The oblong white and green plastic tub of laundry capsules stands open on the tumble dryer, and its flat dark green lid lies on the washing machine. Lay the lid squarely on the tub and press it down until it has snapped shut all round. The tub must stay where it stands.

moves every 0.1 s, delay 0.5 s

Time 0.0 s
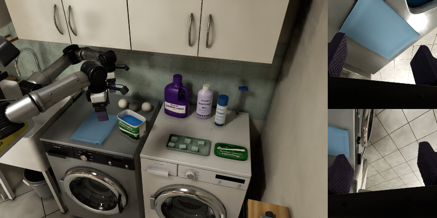C536 R439649451505600506512506401094e374620399 L424686560501600500525500403094e360655609

hold
B503500497
B511500488
B521500476
B532501464
B542503454
B551504445
B557506439
B562511433
B565514430
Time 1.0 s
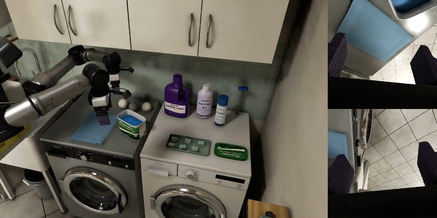C536 R444649443505600506507506400094e376620395 L433686553501600500520500402094e369655606

B565517428
B562520430
B557522433
B551524438
B544523445
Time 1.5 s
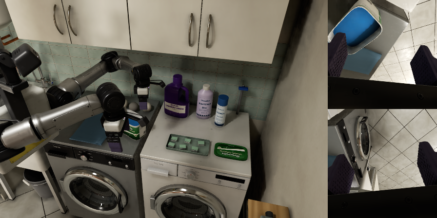C536 R464649405507600505485506401094e386620375 L479686515500600500497500400094e423655583

B536520455
B527517465
B518512476
B509506488
hold
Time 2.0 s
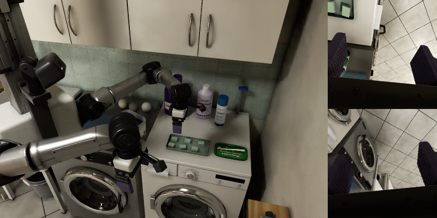C536 R480649364508600503459506409094e397620353 L523686466500600500471500404094e494655541

hold
hold
hold
L502501501500500500460
L510506507501502498460
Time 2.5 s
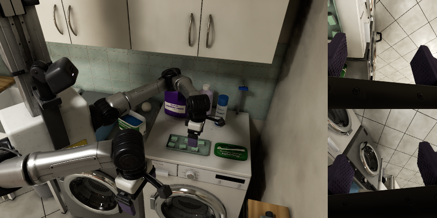C536 R483649353508600502452506412094e399620349 L534686451500600499463500407094e510655528

L521512515502504495460
L532518523502507493500
L540523528503508491460
L543526531503508491460
L544526532503509490500e493543505
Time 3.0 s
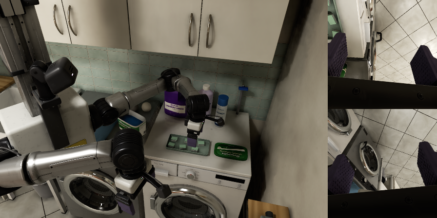C536 R482649353508600502452506412094e399620349 L534687452501600500463500407094e510656528

L545526532504509490500e492533505
L545526532504509490500e492525505
L545526531503509490500e492523504
L543527530503508490500
L541531529503507491500
